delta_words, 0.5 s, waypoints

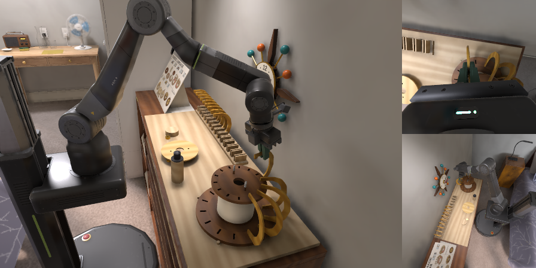R 225 460 683, 25 96 16, 52 1 -85, 5. Base. Camera 655, 2 49 87, 100 -4 0

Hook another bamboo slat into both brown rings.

R right 6 down 34 near 28 tipaway 0 close 5 B500500500
